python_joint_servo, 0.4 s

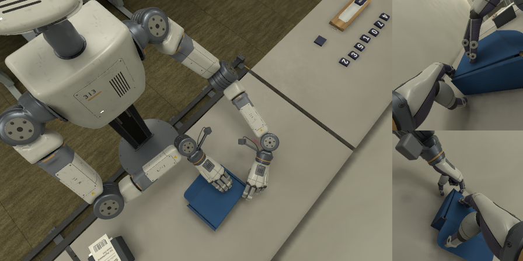R joints 43 7 -83 94 -9 -82 81, 511 99 68, 29 3 -96, 95 8 29, 96, tips 15 -14 122, 21 106 124, 4 107 125, -13 107 122, -28 104 102. L joints 36 28 -38 59 -71 52 97, 633 144 42, 20 -43 -88, -36 80 -48, 56, tips 15 -12 124, 23 -83 125, 6 -82 125, -10 -40 66, -22 -39 60. Torso joints 769. Base. Camera 550 -53 1013, -24 23 -94, 72 70 -2
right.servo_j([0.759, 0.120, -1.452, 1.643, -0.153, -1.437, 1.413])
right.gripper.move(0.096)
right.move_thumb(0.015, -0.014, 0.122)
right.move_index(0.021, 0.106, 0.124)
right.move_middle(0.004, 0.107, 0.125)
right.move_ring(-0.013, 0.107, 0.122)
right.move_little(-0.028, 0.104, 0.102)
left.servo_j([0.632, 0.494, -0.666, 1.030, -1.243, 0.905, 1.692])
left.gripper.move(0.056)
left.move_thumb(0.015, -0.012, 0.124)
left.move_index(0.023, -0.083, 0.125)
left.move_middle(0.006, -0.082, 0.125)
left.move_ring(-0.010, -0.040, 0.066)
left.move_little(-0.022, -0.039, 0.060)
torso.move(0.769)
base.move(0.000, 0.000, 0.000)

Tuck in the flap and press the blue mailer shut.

right.servo_j([0.729, 0.130, -1.536, 1.631, -0.360, -1.422, 1.534])
right.move_thumb(0.016, -0.008, 0.123)
left.servo_j([0.634, 0.490, -0.667, 1.020, -1.241, 0.910, 1.684])
left.gripper.move(0.055)
left.move_thumb(0.015, -0.012, 0.125)
left.move_index(0.023, -0.081, 0.125)
left.move_middle(0.006, -0.081, 0.125)
left.move_little(-0.021, -0.039, 0.060)
